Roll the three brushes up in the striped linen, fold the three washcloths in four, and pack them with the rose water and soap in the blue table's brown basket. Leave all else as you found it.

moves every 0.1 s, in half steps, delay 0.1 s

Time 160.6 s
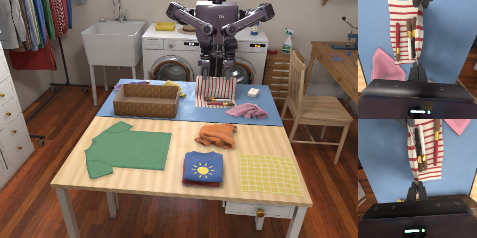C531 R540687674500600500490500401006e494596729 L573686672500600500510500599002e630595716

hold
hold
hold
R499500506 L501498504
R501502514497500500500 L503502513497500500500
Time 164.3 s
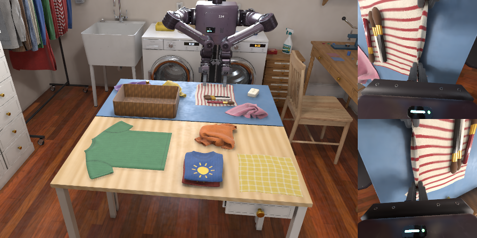C531 R544716713496591458490458410006e488610728 L577716709496591459509542590002e636609713

R501504527 L502502519
R501502517 L503500513
L502500506
hold
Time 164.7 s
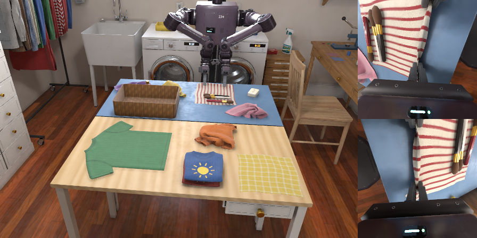C531 R545717718496590457490457410006e490612727 L578717712496591458509542590002e634610713

hold
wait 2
R498498504501500502513 L500498503500500500516
R499498506501500502516 L500498503499500498520
R501496507 L501496504
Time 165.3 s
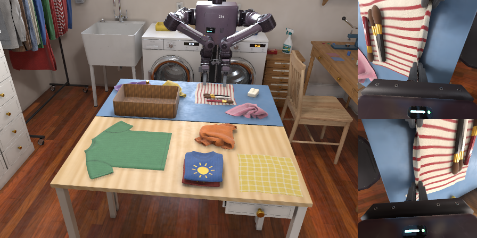C531 R545717718496591458490458410006e490612727 L578717712496591458509542590002e634610713

R500492510498498501517 L501494507
R501490512e507488499 L501490512
R503488513500500500511 L501488514498500501508
R501486514 L501486514
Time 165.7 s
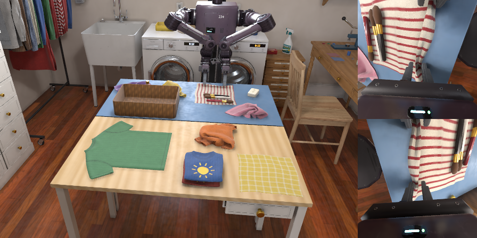C531 R545716720496590458491457410023e492611727 L578716713496591458510542590022e633610713

R501486514 L501486514
R501486512 L500486513
R501488512 L499488511
L499494508
